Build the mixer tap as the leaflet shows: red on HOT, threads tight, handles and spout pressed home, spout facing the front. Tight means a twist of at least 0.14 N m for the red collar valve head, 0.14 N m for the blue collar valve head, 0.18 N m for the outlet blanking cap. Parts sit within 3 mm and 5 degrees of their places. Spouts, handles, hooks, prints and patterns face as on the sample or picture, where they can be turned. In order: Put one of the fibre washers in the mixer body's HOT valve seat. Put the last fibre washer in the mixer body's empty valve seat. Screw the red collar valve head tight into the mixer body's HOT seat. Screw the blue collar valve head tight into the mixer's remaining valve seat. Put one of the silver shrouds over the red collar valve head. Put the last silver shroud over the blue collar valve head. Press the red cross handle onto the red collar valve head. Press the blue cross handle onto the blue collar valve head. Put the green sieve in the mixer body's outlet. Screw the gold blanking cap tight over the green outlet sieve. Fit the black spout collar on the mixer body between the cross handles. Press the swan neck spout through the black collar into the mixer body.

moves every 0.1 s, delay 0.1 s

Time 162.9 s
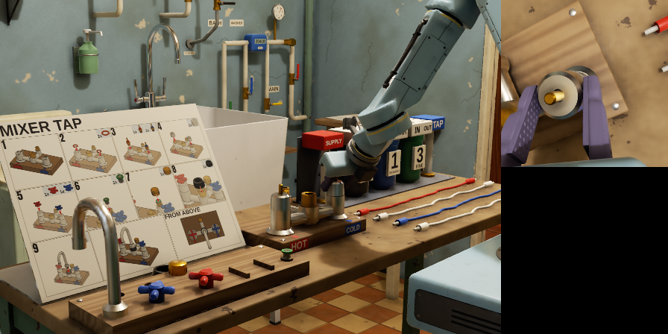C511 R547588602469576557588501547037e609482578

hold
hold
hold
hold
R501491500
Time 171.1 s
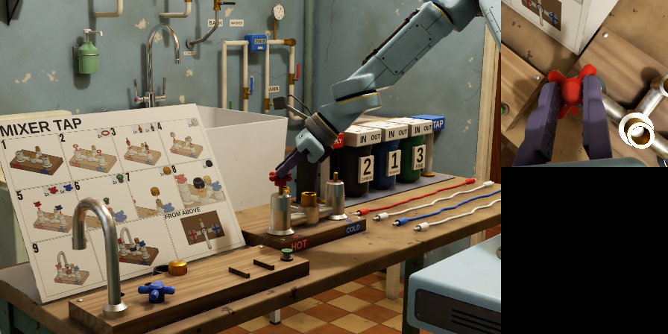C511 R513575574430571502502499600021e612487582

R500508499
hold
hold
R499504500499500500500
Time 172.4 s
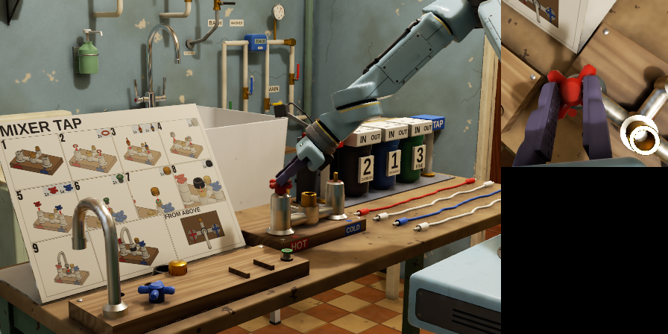C511 R513578574429571502502499600021e612492586

R500499500499501500500
R500497499499500500500
hold
hold
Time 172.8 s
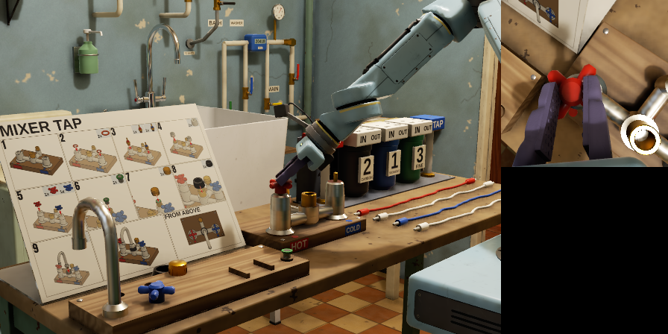C511 R513578574429571502503500600021e613492585

R500497499499500501511
hold
hold
hold
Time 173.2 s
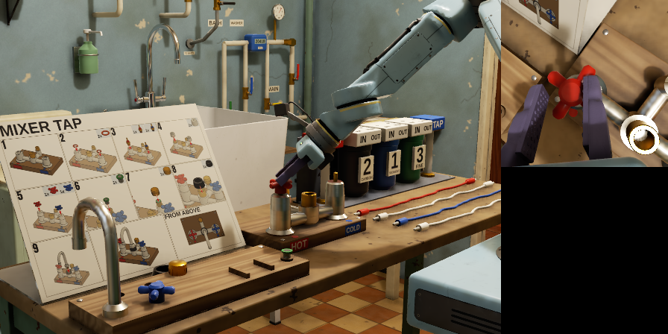C511 R513578575429570502503500600032e613492585

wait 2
R500492500500499500504
R498484498
R490484485500497500500
R481489471500494500500
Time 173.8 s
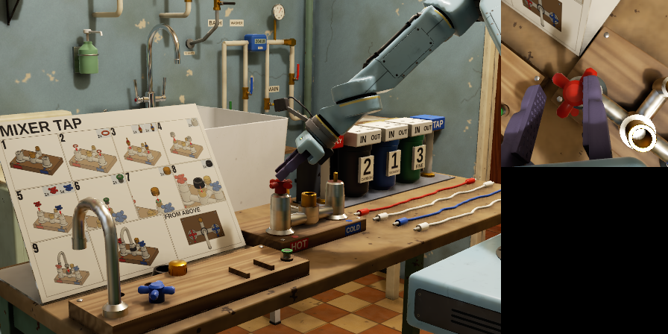C511 R513575574429570501502500600035e612488583

R474494460500491500500
R473497456500490500500
R473500455500489500500
R473502454500488500500
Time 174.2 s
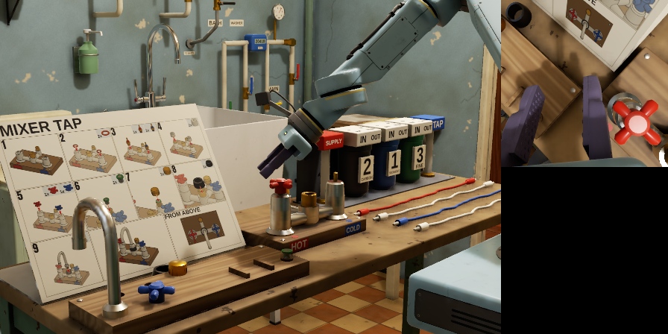C511 R503571559429570493490500600036e601485579

R473504455500488500500
R473505455500487500500
R473506455500487500500
R473507455500486500500
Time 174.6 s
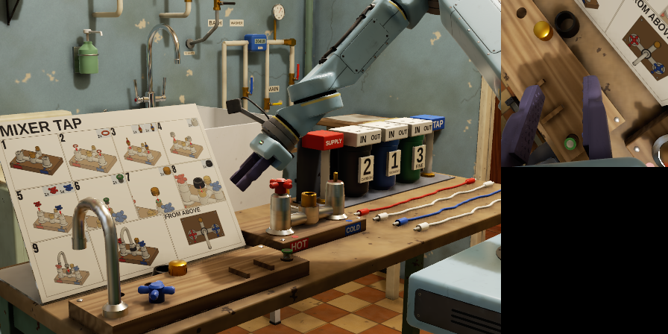C511 R491572539432570480472500596036e585486575

R474508455500486500500
R474509455500487500500
R474511456500487500500
R474513456500487500500
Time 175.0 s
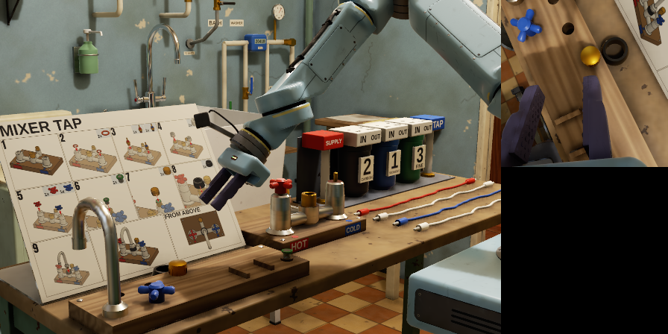C511 R481575522437571468455500590036e567488567

R475516457500488500500
R476518459500489500500
R477521462500491500500
R480523467500492500500
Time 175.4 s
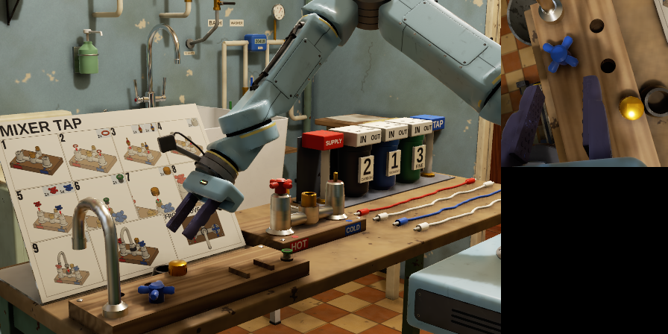C511 R469583501445571456438500578036e549493556

R486521477500494500500
R492516487500497500500
R497509494
hold
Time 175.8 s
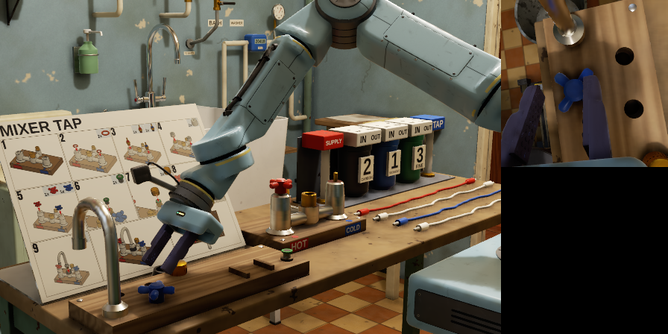C511 R463592490449571451431500573036e539501550

hold
hold
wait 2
R500507501
R501513501
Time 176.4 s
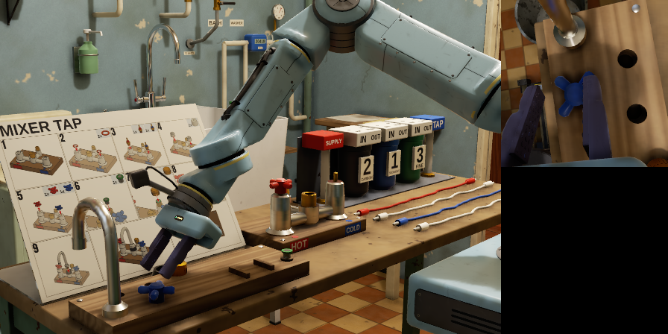C511 R462592489449571451431500573036e538502550

R501515501
R502513499
R501508498
hold
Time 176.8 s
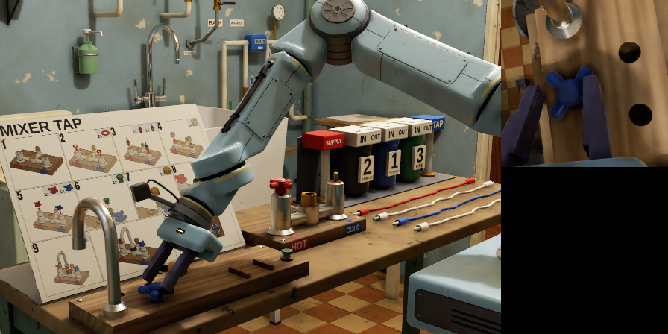C511 R463597490449571451431500573036e537508553

hold
hold
R500500500501500500464
hold
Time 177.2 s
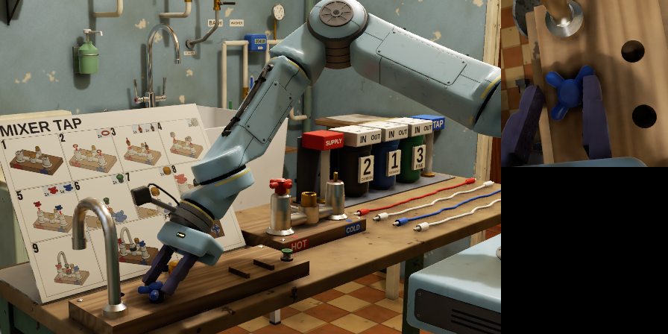C511 R463599489449571451431500573036e537509553

hold
hold
hold
hold
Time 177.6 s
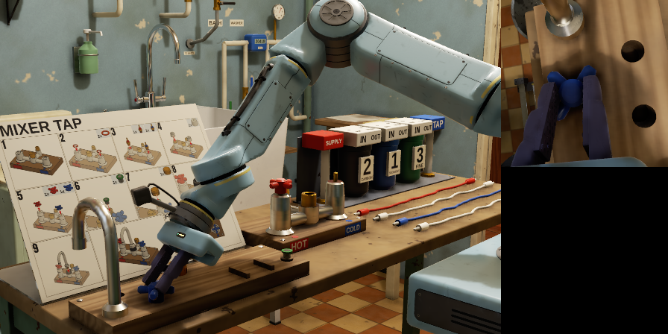C511 R463599489449571452431500573022e537508553

hold
hold
R501492501500501500500
R502482503501503499500
R508472511502508497500
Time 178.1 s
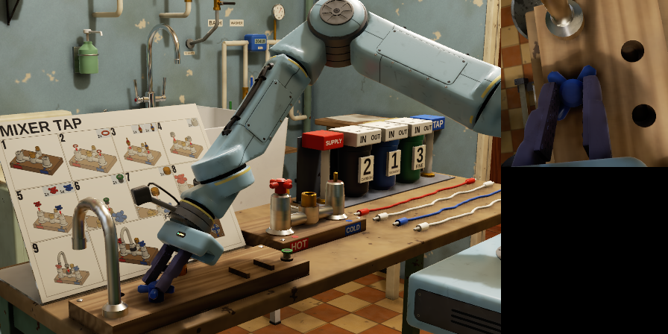C511 R463597489448571452432500573021e537507553

R514467521503514496500
R522468532504519494500
R527473538505521493500
R529477540504523493500
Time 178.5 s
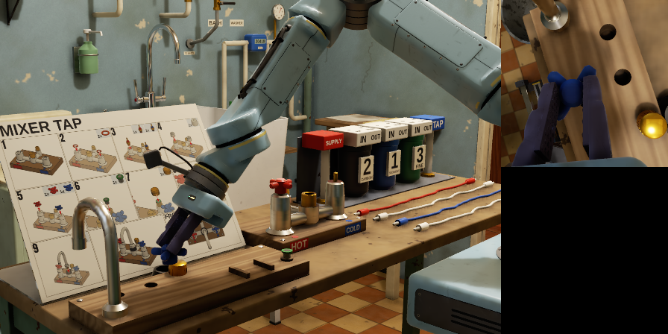C511 R469585498445576465447500584021e546489548

R530480543503525493500
R531482544501527495500
R531484543500527498500
R531486545500528500500
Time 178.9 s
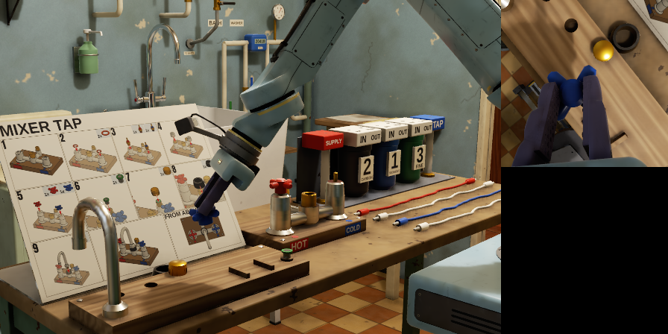C511 R481575516444582489480500598021e561473542

R531487544500529500500
R532488543501530500500
R533490545501531500500
R533491545500530500500
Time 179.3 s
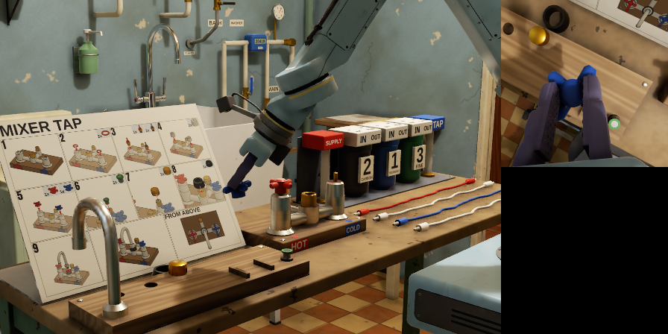C511 R495570535445582513523500597021e574466545

R534492545500530500500
R534493544500530500500e518492496
R535494544500530500500
R535496544500529500500
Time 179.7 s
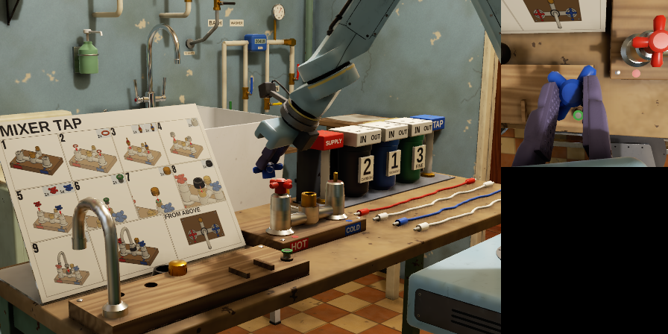C511 R510566554456582536564500577021e583461542

R535497544501528500500
R534498544502527501500
R534500544504526501500
R535502544506524502500e504505512
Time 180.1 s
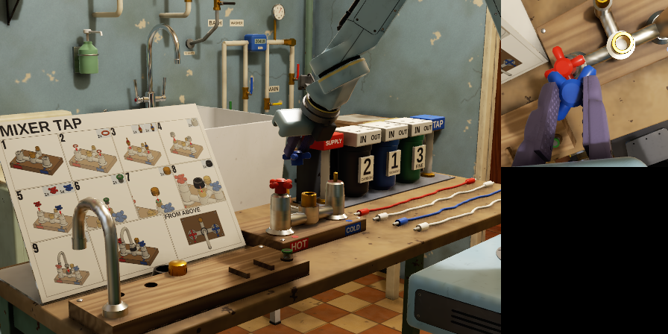C511 R525565574474581552590500544021e588459542

R534505543508522502500
R533510541509520501500
R528513536508517501500
R520514527506513500500
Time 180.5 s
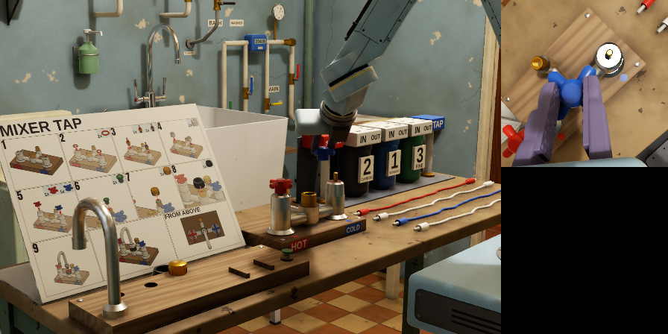C511 R539567592493575566599500511021e589462548

R513513516503508500500
R505509507502503500500
hold
R500500500500500500500
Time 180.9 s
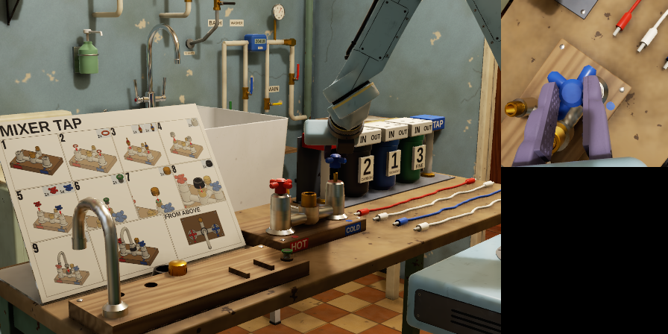C511 R546572601502571571600500498021e587466554

hold
R500500500
R499501499
R500504499
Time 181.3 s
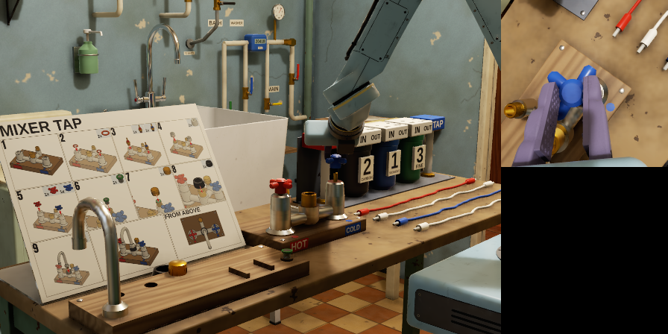C511 R546572601502571571600500498021e587466554

R501508499499500499500
R501511499
R500511500
R500510500
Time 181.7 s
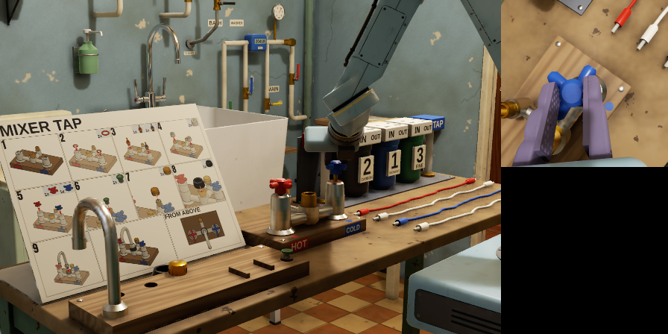C511 R546576600502571570600499498021e585468556

R500508500
R500504500
hold
R500501500
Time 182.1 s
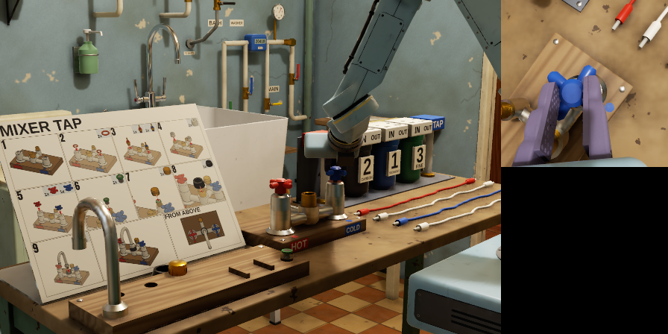C511 R546578600502571570600499498021e584470558

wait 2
R500504500
R500506501499500499500
R500509501498500498500e500507508
R500511502e499508509
R500513502
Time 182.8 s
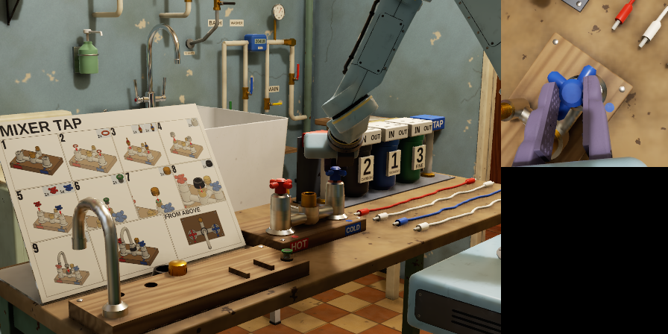C511 R546578600503571570600499497021e584470559

R500514502497499498500
hold
hold
R500506500499500499500
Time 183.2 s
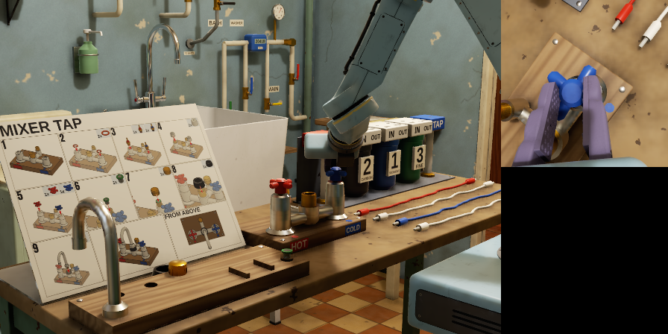C511 R546578600502571570600499498021e584471559

R500500499500500500500
R500499499
hold
hold
R500498499500500500511
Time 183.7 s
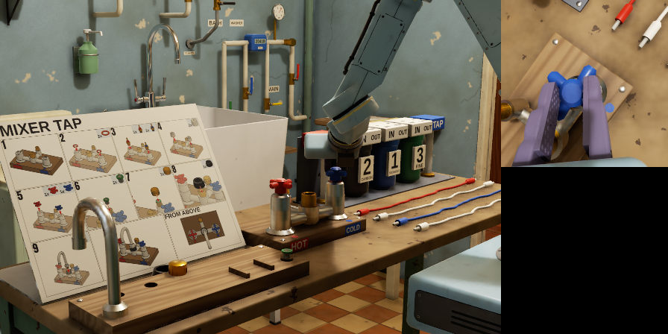C511 R546578600502571570600499498021e584471558

hold
R499499499
hold
hold
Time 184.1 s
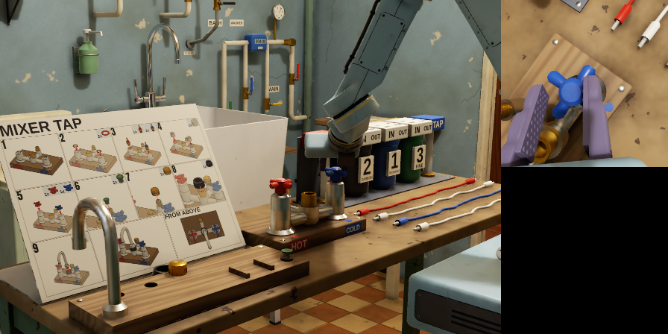C511 R546578600502571570600499497032e584470558

hold
R500492499500499500500
R500484495499497500500
R492483480499492501500
R483489464498487500500
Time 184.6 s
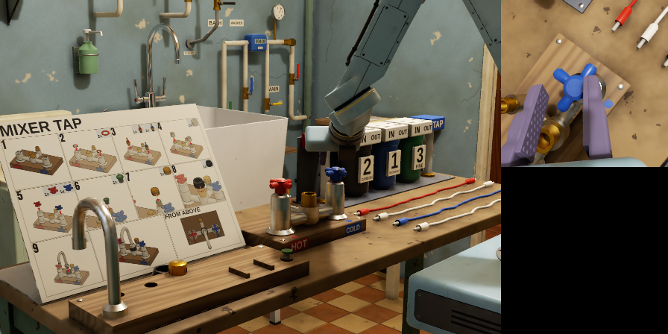C511 R546574598500572570600499501032e586467555

R478496457497484499500
R478500456497482500500e497494489
R479505459497482500500e496498494
R480507460496481499500e494500496
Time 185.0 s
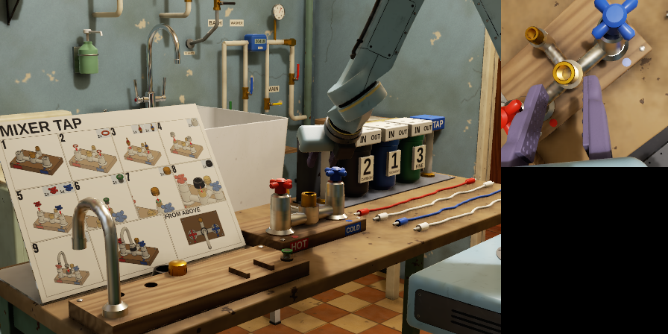C511 R537572580483574565597500525032e586463548

R480508461496481498500e492501497
R481509463497481499500
R482511463497481499500
R482513463497481499500
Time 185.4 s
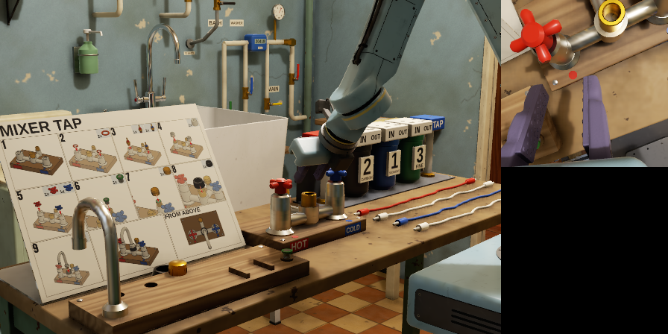C511 R529576563468577554586500552032e582463547

R482516462497482498500
R481519462498482498500
R482524462498482498500
R484528465498484498500
